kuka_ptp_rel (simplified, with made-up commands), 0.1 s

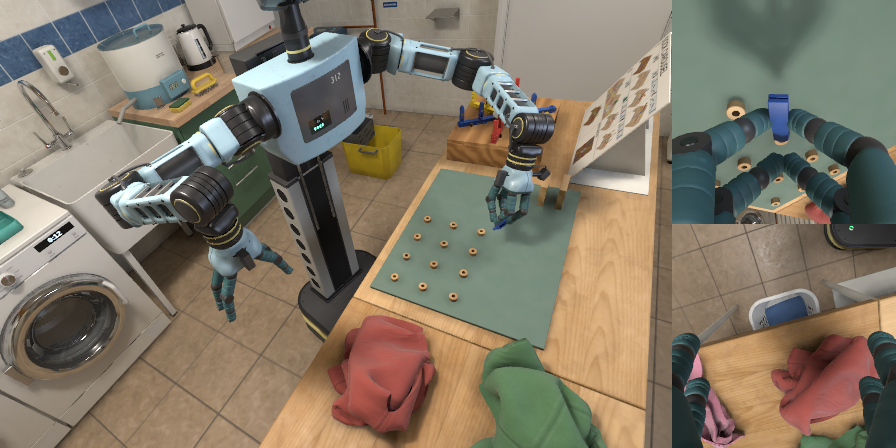R joints -52 84 69 114 -86 107 110, 360 -441 257, 0 0 -100, 0 100 0, 112, tips 19 -66 131, 19 66 131, -19 66 131, -19 -66 131. L joints 70 36 -77 77 -89 74 9, 550 124 91, 1 -36 -93, 88 -44 18, 7, tips 18 8 131, 19 -15 131, -19 -6 130, -19 6 130. Torso joints 726. Base. Camera 840 -543 776, -62 40 -68, 68 71 -19

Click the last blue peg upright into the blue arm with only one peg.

L: PTP_REL {A1 1.03, A2 0.82, A3 -2.37, A4 5.34, A5 -6.46, A6 0.12, A7 3.37}
L: GRIP(0.0)
L: SET_thumb({thumb_x 0.0, thumb_y 1.4, thumb_z 1.0})
L: SET_index({index_x 0.0, index_y -2.5, index_z 1.5})
L: SET_middle({middle_x 0.0, middle_y -2.5, middle_z 1.5})
L: SET_ring({ring_x 0.0, ring_y 2.4, ring_z 1.5})
